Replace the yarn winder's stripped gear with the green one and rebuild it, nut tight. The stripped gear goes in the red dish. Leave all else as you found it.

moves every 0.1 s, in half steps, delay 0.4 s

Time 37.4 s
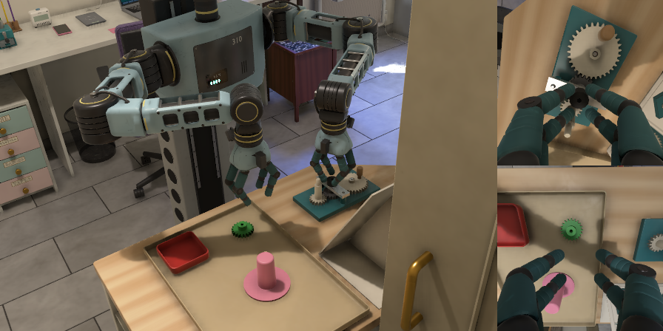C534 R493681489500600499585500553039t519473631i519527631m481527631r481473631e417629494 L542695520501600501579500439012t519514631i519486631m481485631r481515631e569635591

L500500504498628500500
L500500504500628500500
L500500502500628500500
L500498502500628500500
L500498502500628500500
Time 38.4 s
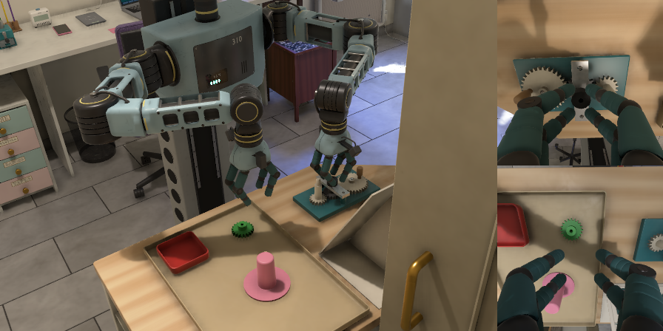C534 R493681489500600499585500553039t519473631i519527631m481527631r481473631e417629494 L542695519500600500413500451012t519514631i519486631m481486631r481514631e569636591

L500498504500628502500
L500500502500628500500
L500500502500628500500
L500502502500620500500
L500510502500596500500
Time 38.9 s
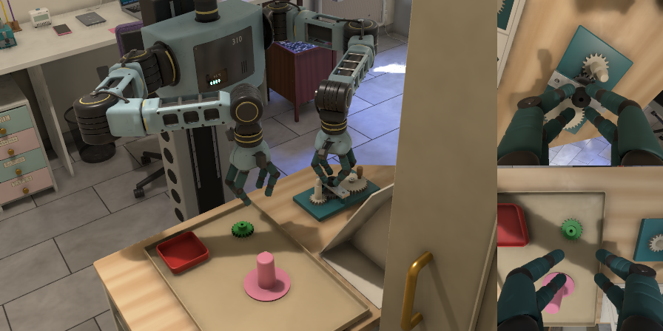C534 R493681489500600499585500553039t519473631i519527631m481527631r481473631e417629494 L542695520500600500416500554012t519514631i519486631m481486631r481514631e569637591

L500516502500566500500
L500514504500534500500
hold
hold
hold
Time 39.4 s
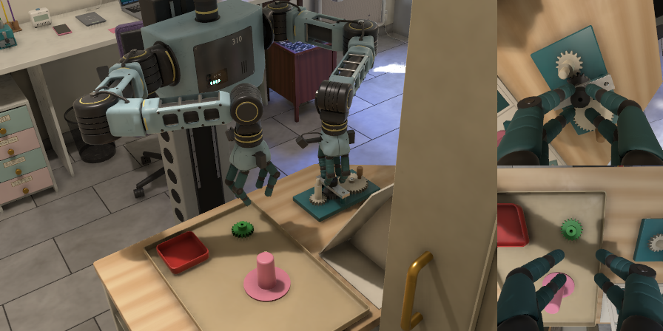C534 R493681489500600499585500553039t519473631i519527631m481527631r481473631e417629494 L542696519499600500493500600012t519514631i519486631m481486631r481514631e569637591

L500498502t500494500i500506500m500505500r500495500
hold
Lt500494500m500505500r500495500
Lt500500499i500500499m500505500r500495500
Lm500505500r500495500
Lm500505500r500495500
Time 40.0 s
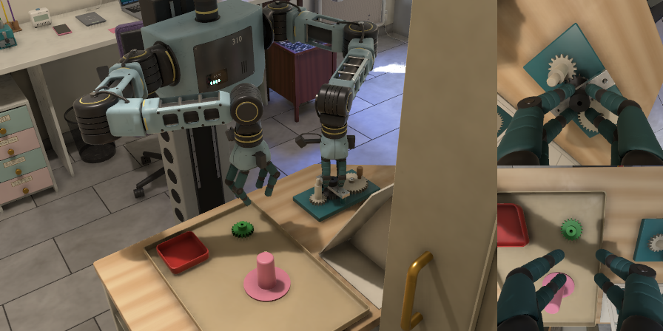C534 R493681489500600499585500553039t519473631i519527631m481527631r481473631e417629494 L542698520499600500508500600010t519513631i519486631m481486631r481514631e569638591

Lt500495499i500507498m500504498r500497498
Lt500492498i500512496m500507496r500493496
L500498502500486500500
L502498502500446500500t500493497m500507496
L502498504500402500500t500494497i500510496m500509496r500492496e500494500
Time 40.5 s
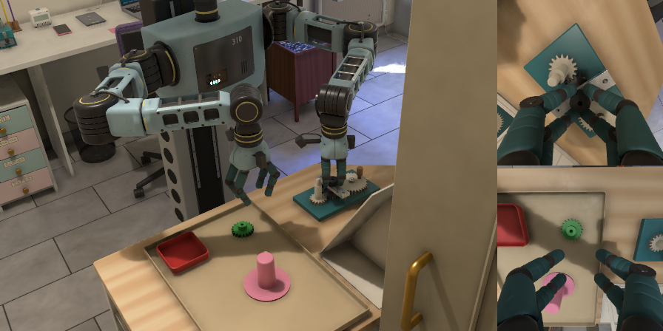C534 R493681489500600499585500553039t519473631i519527631m481527631r481473631e417629494 L542698520499600500508500600007t519511631i519488631m481492631r481507631e569638591

L502498504498376500500t499493497i500510495m500510495r500491495
L502498504498366500500i500511495r500490495
L502498504500364500500m500510495
L502498504500364500500
L502498504500364500500
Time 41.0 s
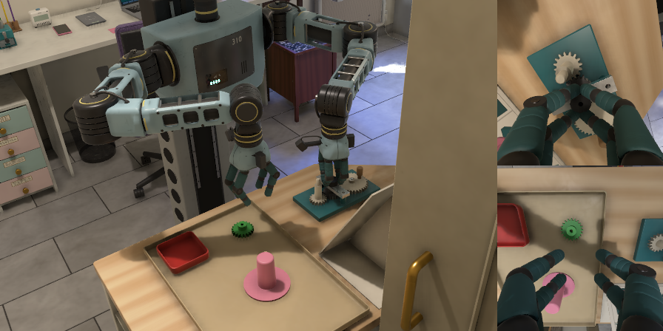C534 R493681489500600499585500553039t519473631i519527631m481527631r481473631e417629494 L542698519499600501489499599000t519507630i519493630m481493630r481506630e569638591

L500498504500364500500
L500498504500364500500
L500498502500364500500
L500498502500364500500
L500498502500364498500
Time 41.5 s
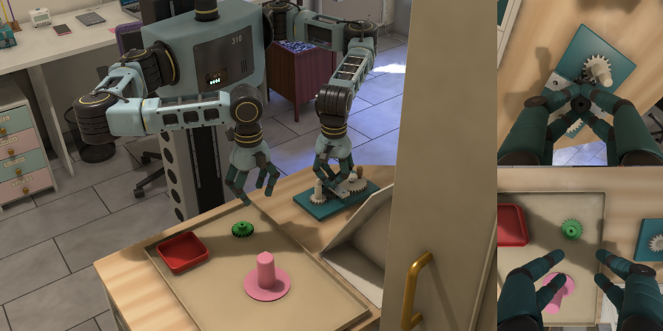C534 R493681489500600499585500553039t519473631i519527631m481527631r481473631e417629494 L542698519500600500406500533000t519507630i519494630m481494630r481506630e569638591

L502498502500364498500e498494498
L502498502500364500500
L502498502498364500500
L502498502500364500500
L502498502500364500500
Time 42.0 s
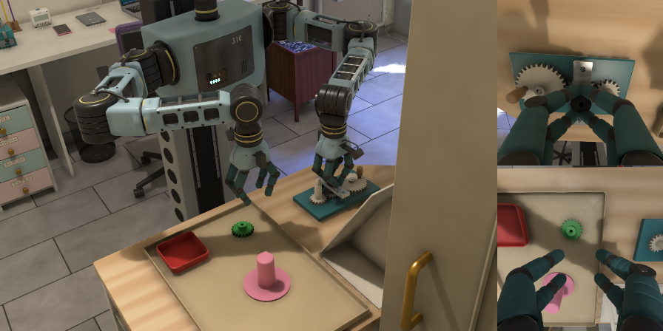C534 R493681489500600499585500553039t519473631i519527631m481527631r481473631e417629494 L542698520500600500418500443000t519506630i519494630m481494630r481506630e569638591

L504498502500364500500
L504498502500366500500
L504498502500364500500
L504498502500364500500
L504498502500364500500
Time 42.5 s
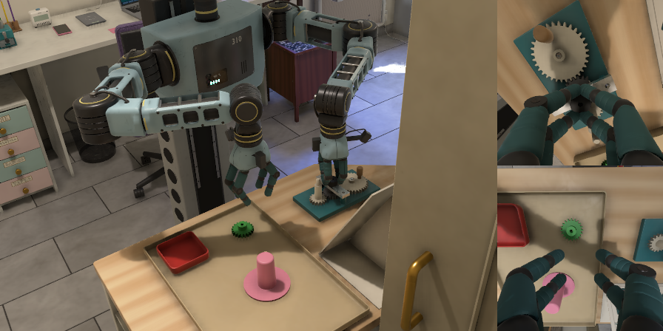C534 R493681489500600499585500553039t519473631i519527631m481527631r481473631e417629494 L542698520500600500518500402000t519506630i519494630m481495630r481504629e569637591

L502498504500364500500
L502498504500364500500
L502498504500364500500e500494500
L502498504500378500500
L502498504500420500500
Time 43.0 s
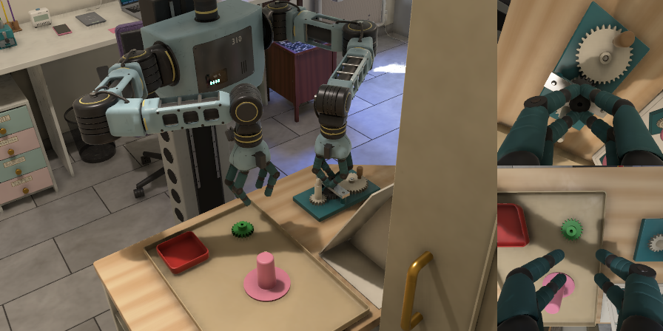C534 R493681489500600499585500553039t519473631i519527631m481527631r481473631e417629494 L542698519500600500594500466000t519506630i519494630m481495630r481503629e569637591

hold
hold
L502498504498498500500
hold
hold
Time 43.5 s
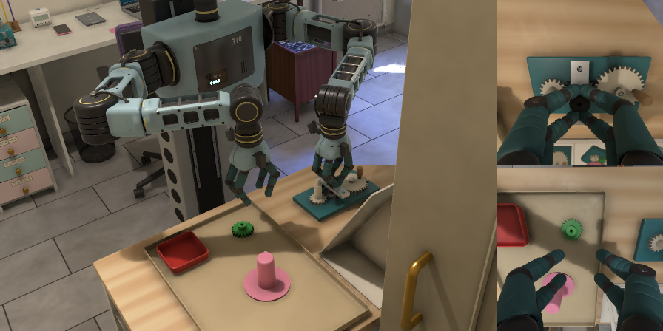C534 R493681489500600499585500553039t519473631i519527631m481527631r481473631e417629494 L542698519500600501583499556000t519506630i519494630m481495629r481503629e569637591

hold
Li500510496r500493497
Lt500498499i500505498m500503498r500499499
Lt500504501i500497500m500495501r500506501
Lt500508501i500493501m500491502r500510502
Lt500508501i500492501m500491502r500511502
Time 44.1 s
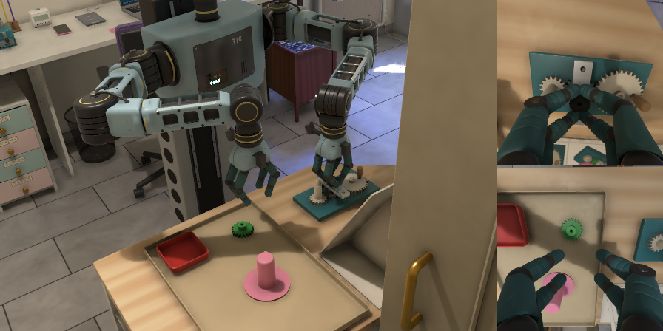C534 R493681489500600499585500553039t519473631i519527631m481527631r481473631e417629494 L542698519500600500580500560000t519506630i519494630m481495630r481503629e569637591

Lt500507501i500492501m500491502r500510502
Lt500502501m500493501r500505501
Lt499500500m500496500r500501500
L500496502500506500500t500499500i500501500m500500499
L500488502500520500500m500502500
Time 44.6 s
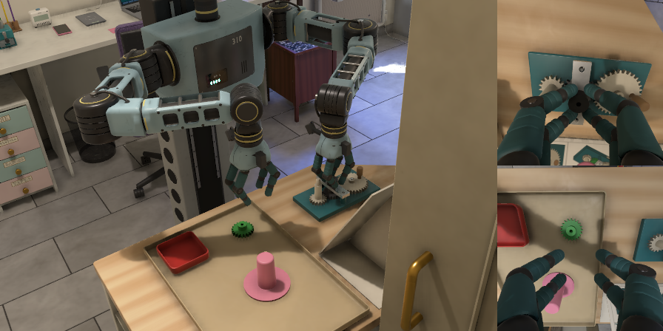C534 R493681489500600499585500553039t519473631i519527631m481527631r481473631e417629494 L542698520500600500580500560009t519513631i519488631m481488631r481512631e569637591

L500482502500542500500m500502500r500499500
L500484502500576500500m500502500
L500492502500606500500
L500496502500622500500
L500500504500626500500
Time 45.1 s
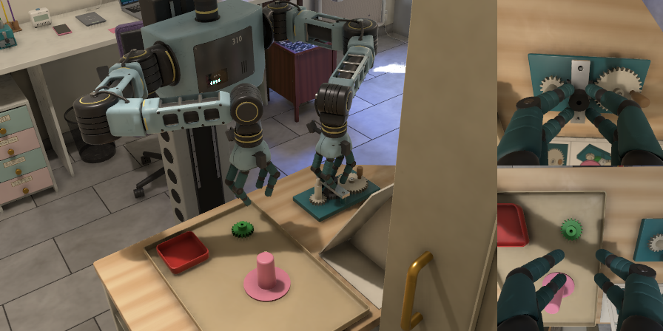C534 R493681489500600499585500553039t519473631i519527631m481527631r481473631e417629494 L542697520500600500584500554013t519514631i519485631m481485631r481515631e569636591

L500500504500628500500
L500500504500628500500
L500498502500628500500
L500498502500628500500
L500498502498628500500
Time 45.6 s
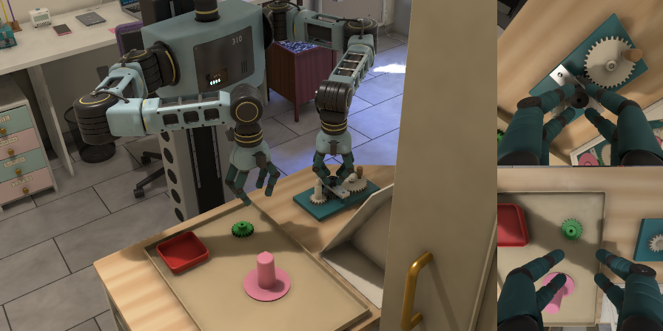C534 R493681489500600499585500553039t519473631i519527631m481527631r481473631e417629494 L542695520500600501597500474012t519514631i519486631m481486631r481514631e569636591

L500498504498628500500
L500498504498628500500
L500500504500628500500
L500500502500628500500
L500500502500628500500
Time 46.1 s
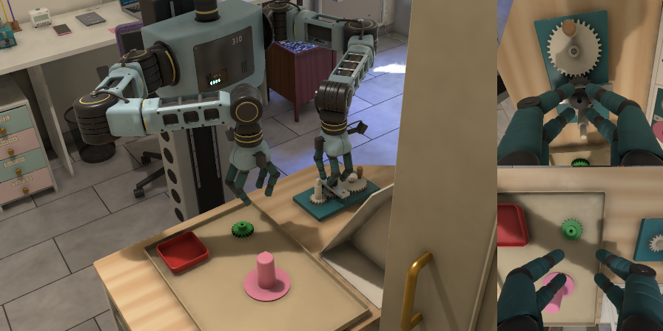C534 R493681489500600499585500553039t519473631i519527631m481527631r481473631e417629494 L542695519500600500531500405012t519514631i519486631m481486631r481514631e569636591

L500498502500628500500
L500498502498628500500
L500498504498628500500
L500500504500628500500
L500500504500628500500
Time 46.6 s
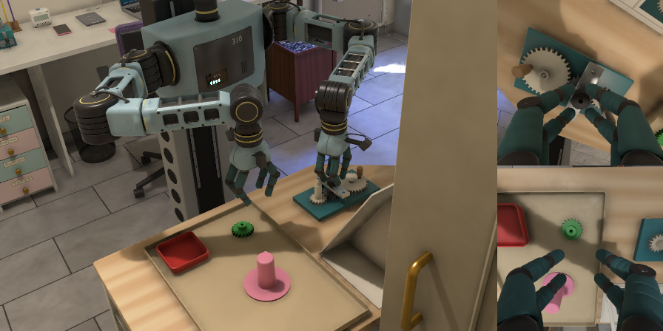C534 R493681489500600499585500553039t519473631i519527631m481527631r481473631e417629494 L542695519500600500438500422012t519514631i519486631m481486631r481514631e569637591

L500498502500628500500
L500498502500628500500
L500498502500628500500
L500500502500628500500
L500500502500628500500
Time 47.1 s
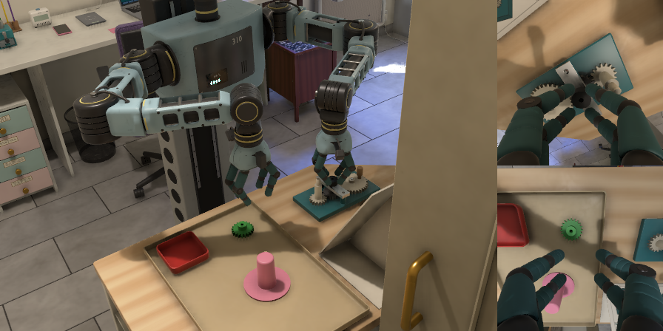C534 R493681489500600499585500553039t519473631i519527631m481527631r481473631e417629494 L542695520500600500400500509012t519514631i519486631m481486631r481514631e569637592

L500498502500628500500
L500502504500618500500
L500510504500594500500
L500516504500564500500
L500514502500534500500
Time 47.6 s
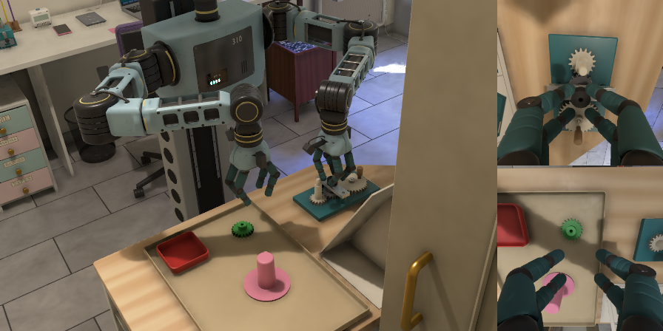C534 R493681489500600499585500553039t519473631i519527631m481527631r481473631e417629494 L542695519500600500452500588012t519514631i519486631m481486631r481514631e569637591

L500506502500514500500
hold
hold
Lt500497500i500503500m500503500r500497500
Lt500494500i500506500m500505500r500494500
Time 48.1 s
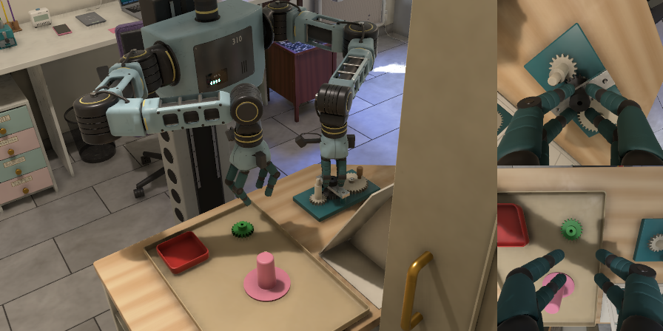C534 R493681489500600499585500553039t519473631i519527631m481527631r481473631e417629494 L542698520500600500507500600012t519514631i519486631m481486631r481514631e569638591

Lm500505500
Lt500494500i500501500m500505500r500494500
Lt500500499m500505500r500494500
Lt500498499i500502499r500497500
L502500502t500495497i500508497m500505497r500495497
Lt500492497i500512495m500508495r500492495
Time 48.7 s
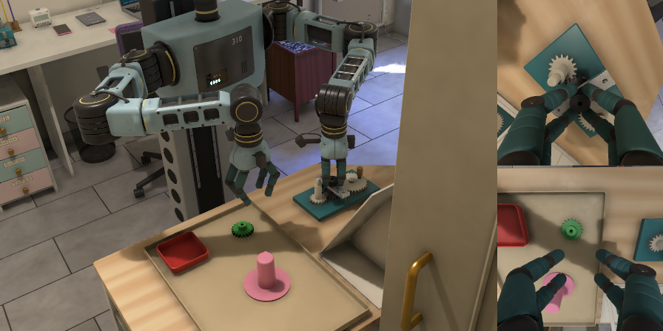C534 R493681489500600499585500553039t519473631i519527631m481527631r481473631e417629494 L542698520500600500508500600005t519510632i519489632m481490631r481509631e569638591

Li500511496
L502498502500468500500t499493497i500510496m500508496r500492496
L502498502500424500500t499493497i500511496m500509496r500491496
L502498502500388500500t499492497i500511495m500511495r500490495
L502498504498372500500e502494502
L502498504498368500500
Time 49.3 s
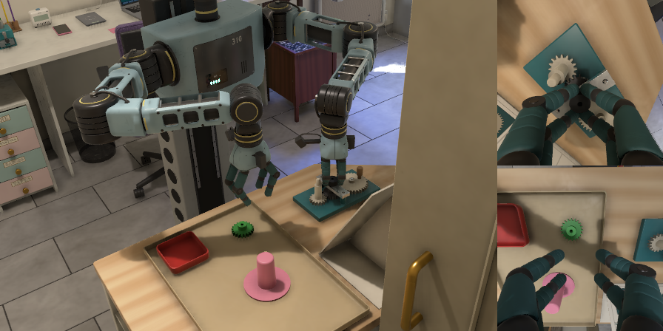C534 R493681489500600499585500553039t519473631i519527631m481527631r481473631e417629494 L542698520500600500508500600000t519507631i519492631m481493630r481506630e569639591

L502496504498366500500
L502496504500366500500r500490495
L502496504500366500500
L502498504500368500500
L502498504500368500500
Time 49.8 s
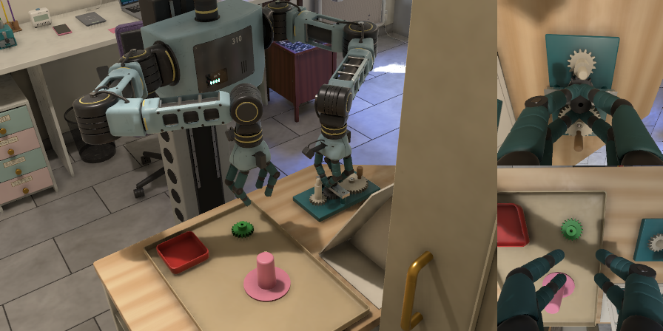C534 R493681489500600499585500553039t519473631i519527631m481527631r481473631e417629494 L542698519500600500437500578000t519504630i519495630m481493630r481505630e569638591

L500496502498368500500
L500496502498368500500
L500496502500368500500
L502498502500368500500
L502498502500368500500
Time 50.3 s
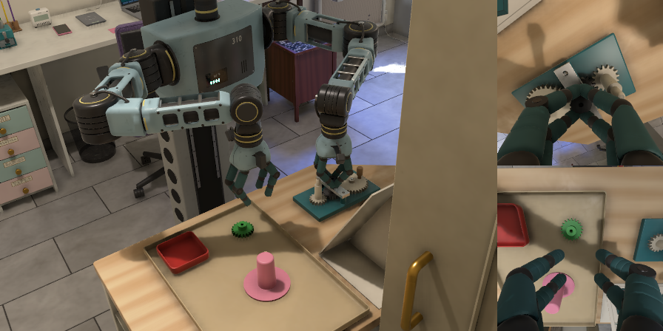C534 R493681489500600499585500553039t519473631i519527631m481527631r481473631e417629494 L542698520500600500401500486000t519504630i519496629m481494630r481505630e569638591

L502496502500368498500
L502496502500368500500e498492496
L502496502500368500500
L502496502500368500500
L502496502500368500500
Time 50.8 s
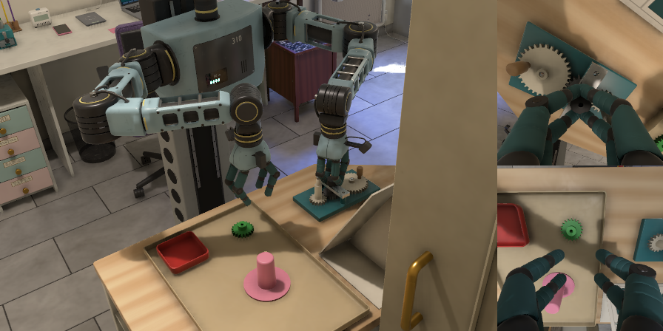C534 R493681489500600499585500553039t519473631i519527631m481527631r481473631e417629494 L542698520500600500459500409000t519503630i519496629m481493630r481505630e569639591

L504496502500368500500
L504496502500370500500
L504498502500400500500
L502498502500444498500
L502498502
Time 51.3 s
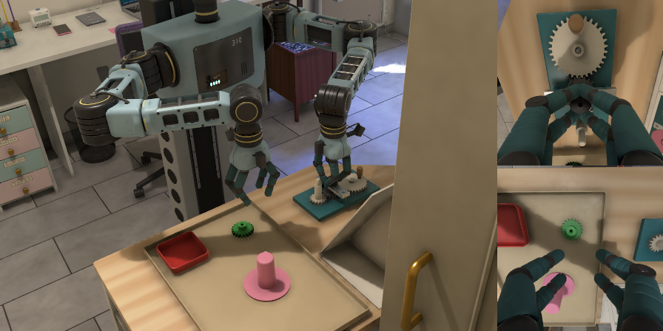C534 R493681489500600499585500553039t519473631i519527631m481527631r481473631e417630494 L542698520500600500556500417000t519503630i519496629m481493630r481505630e569638591

hold
hold
hold
L502496502
L502494504
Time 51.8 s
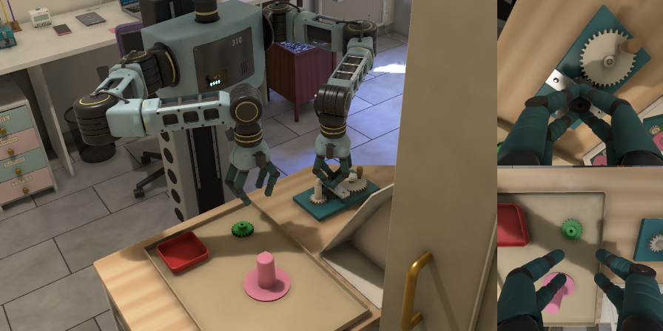C534 R493681489500600499585500553039t519473631i519527631m481527631r481473631e417630494 L542698519501600500595500468000t519503629i519496629m481493630r481505630e569638591

L502490504
L502490504t499498499i500506498m500509497r500492497
L500490502i500505498m500508497r500493497
hold
hold
hold
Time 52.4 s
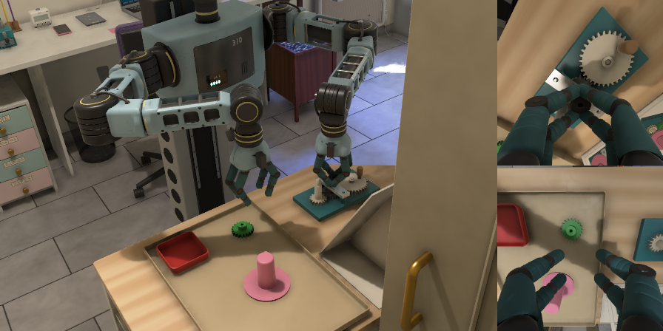C534 R493681489500600499585500553039t519473631i519527631m481527631r481473631e417630494 L542697520501600500595499468000t519503629i519496629m481493630r481505630e569637591

R519500515t500502500i500498500m500498500r500502500 L504478504
R539500527t500504499i500495499m500495499r500505499 L516458509500498500500
R567502542t500501500i500499500m500499500r500501500 L547452518500488500500
R584502555t500501500i500499500m500499500r500501500 L581462529500478502500
R600504564 L609480536500468502500
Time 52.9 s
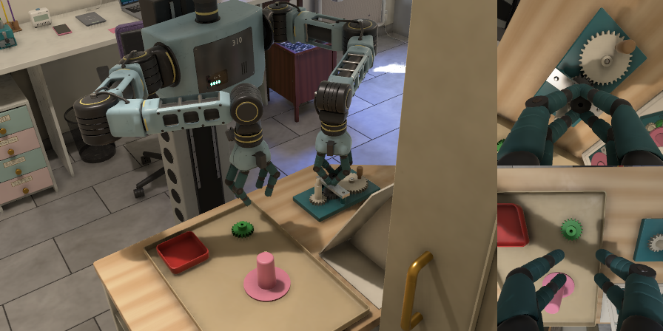C534 R493681489500600499585500553039t519473631i519527631m481527631r481473631e417630494 L542696519501600501595500468000t519503630i519496629m481493631r481506631e569637591

R606504568e606494512 L623492540500462500500
R608504570500502498500e609496520 L627498542500460500500
R608504570e613494530 L625500542500460498500
R606506570 L619502540500462498500
R604508568500500498500 L609500536500464498500
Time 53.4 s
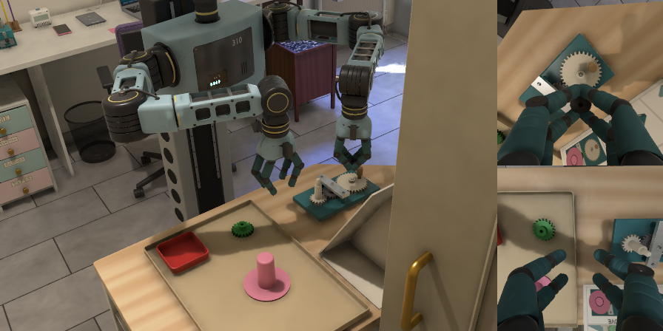C534 R507682498499600499585501553034t519475631i519525631m481525631r481475631e431629494 L554688523500600500598500479000t519503630i519496629m481493631r481506631e574634597

R594520561 L589500529500470500500
R576536551 L565500522500478500500
R547546532 L536500513500488498500
R521546515 L512498506
R504532504
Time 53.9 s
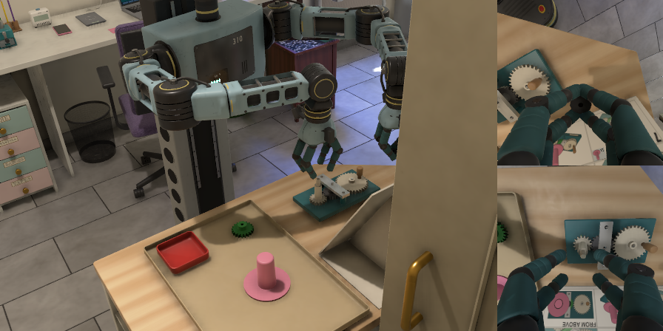C534 R534683514499600500585501552034t519475631i519525631m481525631r481475631e456628501 L584688532500600500599500511000t519503630i519496629m481493631r481506631e580633608

hold
hold
hold
hold
hold
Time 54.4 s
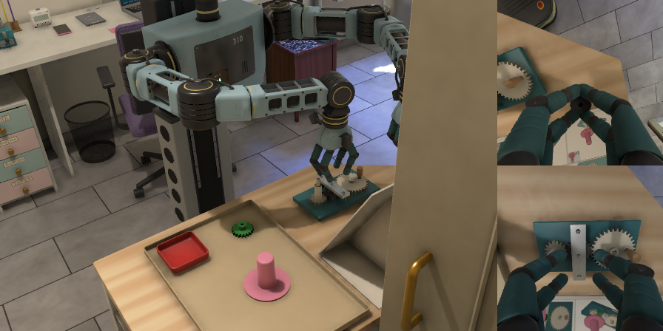C534 R542692520499600500585501552034t519475631i519525631m481525631r481475631e467633507 L590689535500600500598500519000t519503630i519496629m481493631r481506631e581634611

hold
R496498498 L494498498
hold
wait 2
R496500502
hold
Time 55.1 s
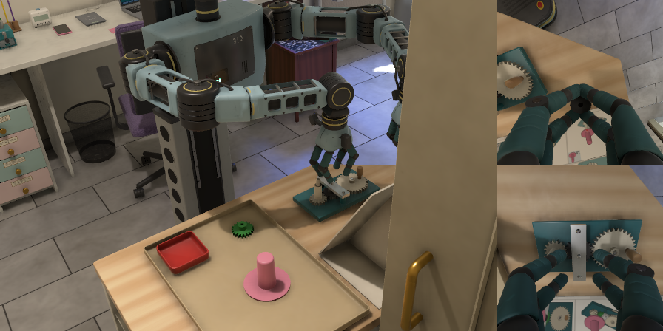C534 R542692520500600500585500552034t519475631i519525631m481525631r481475631e467633507 L590688534500600500598500519000t519503630i519496629m481493631r481506631e581634611

hold
R496512500502498500500
R494524502
R496534502
R496536502
R496534502
R496528500
R498516500
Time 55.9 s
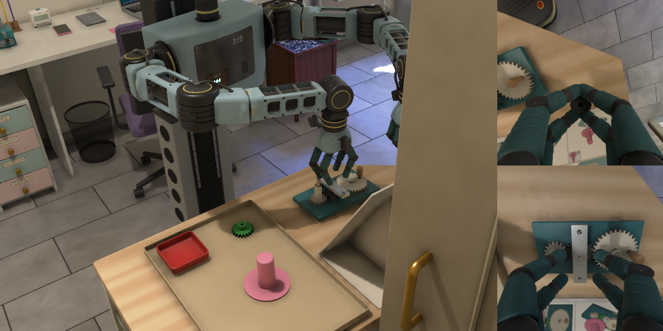C534 R542694519500600501585500553034t519475631i519525631m481525631r481475631e466634507 L590688534500600500598500519000t519503630i519496629m481493631r481506631e581634611

R498508500
hold
hold
hold
Rt500505500i500495500m500495500r500504500
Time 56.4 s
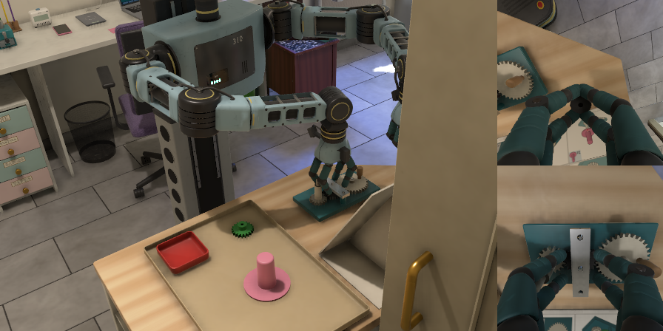C534 R542701519500600501585500553034t519475631i519525631m481525631r481475631e466637507 L590688534500600500598500519000t519503630i519496629m481493631r481506631e581634611

hold
Rt500506500i500495500m500495500r500504500
Rt500506500i500495500m500495500r500504500
Rt500506500i500495500m500495500r500504500
Rt500501500i500495500m500495500r500504501
Ri500500499m500500499r500504500
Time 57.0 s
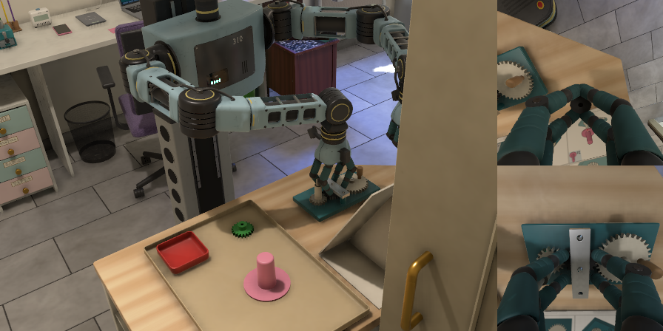C534 R542702520500600501585500553026t519479631i519521631m481521631r481478631e466637507 L590688534500600500598500519000t519503630i519496629m481493631r481506631e581634611

Rt500505498i500495498m500495498r500503499
Rt500510497i500489496m500489496r500509496
Rt500513496i500482494m500482494r500515494
R498496502t500513495i500482493m500482493r500515494
R498484502
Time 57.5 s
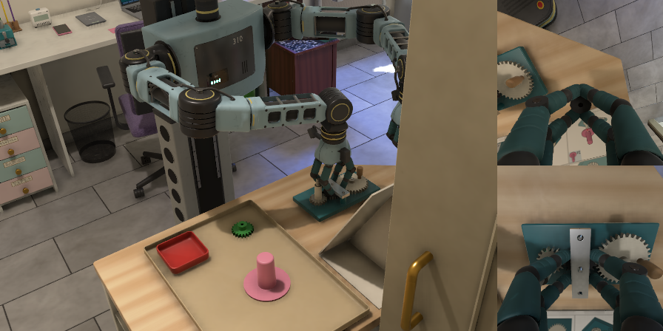C534 R542701520500600501585500553022t519481632i519519632m481519632r481481632e467637507 L590688534500600500598500519000t519503630i519496629m481493631r481506631e581634611

R498468502
R498452502498500498500
R494440498
R481426485
R461422467
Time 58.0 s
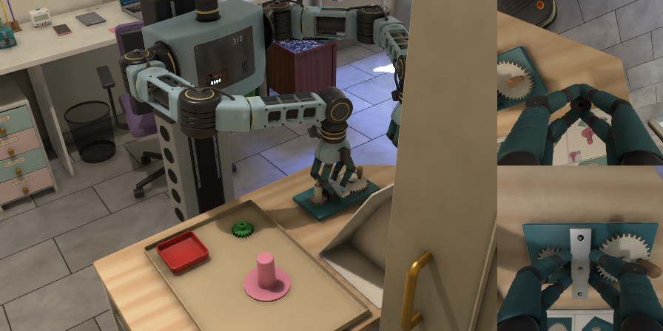C534 R542700519500600501585500553018t519483631i519518631m481517631r481483631e466637507 L590689534500600500598500519000t519503630i519496629m481493631r481506631e581634610

R436440442
R415468421498500500500
R403490409
R397500404
R397504404
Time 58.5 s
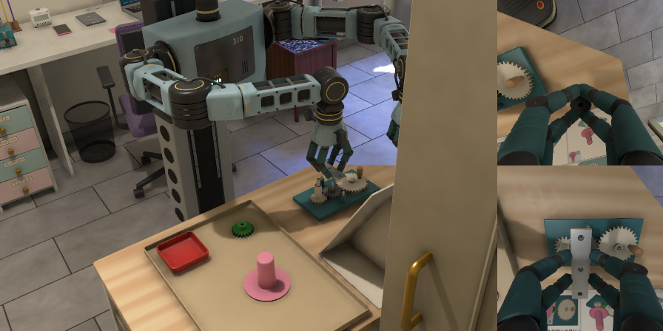C534 R538686516501600499585499553018t519484631i519518631m481517631r481483631e463631505 L590689534500600500598500519000t519503630i519496629m481493631r481506631e581634611

R397506406
R397506406
R397506406498500500500
R397506406
R399508406
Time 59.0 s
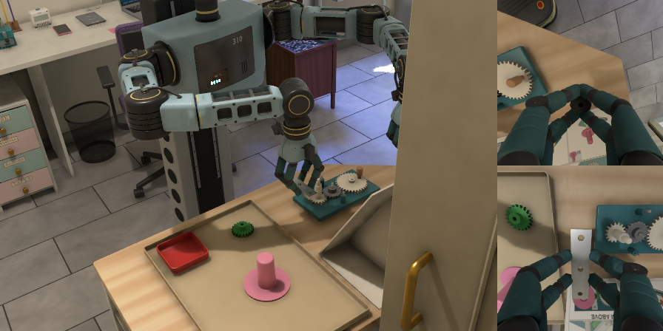C534 R517684496502600499585499553018t519484631i519518631m481517631r481483631e442630496 L590688534500600500598500519000t519503630i519496629m481493631r481506631e581634611

R407526415
R421552427
R446580452e474524503
R473596477496500500500e490524500
R490590494
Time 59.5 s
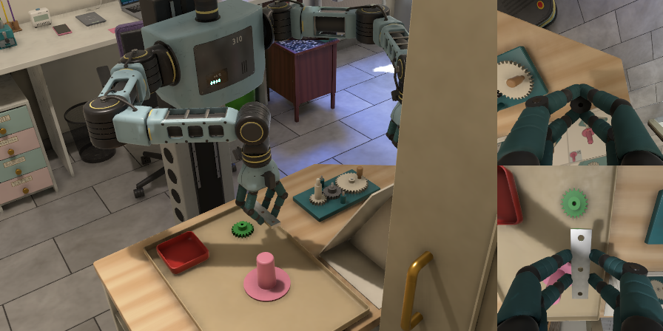C534 R497685477503600498585499553018t519484631i519518631m481517631r481483631e421632494 L590688534500600500598500519000t519503630i519496629m481493631r481506631e581634611

R498572502
R500548504
R500530504
R498516502
hold
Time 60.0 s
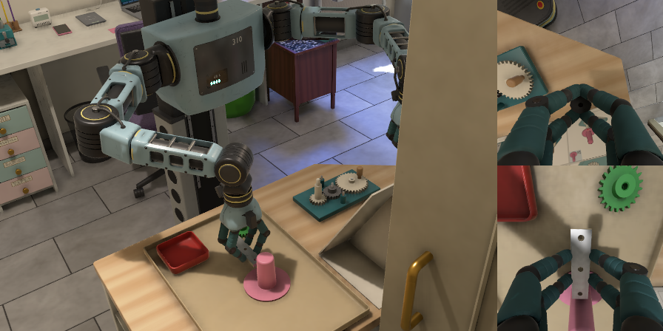C534 R487704466502600498585499553018t519484631i519518631m481517631r481483631e414637494 L590688534500600500598500519000t519503630i519496629m481493631r481506631e581634610

hold
Rt500508498i500487496m500487496r500512496
Rt500503499i500495499m500496499r500504499
Rt500499500i500501500m500501500r500499500
Rt500497500i500503500m500503500r500497500
Rt500495500i500505500m500505500r500495500
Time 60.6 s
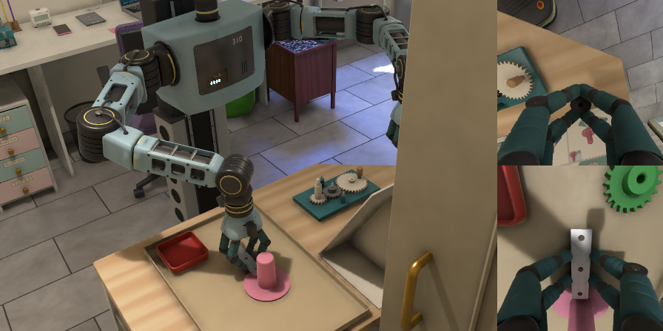C534 R487709466502600497585500553018t519484631i519518631m481517631r481483631e414639494 L590688534500600500598500519000t519503630i519496629m481493631r481506631e581634610

Rt500492500i500507500m500506500r500493500
Rt500492500i500507500m500504500r500496500
Rt500493500i500507500
R500496504t500495500
R500478504
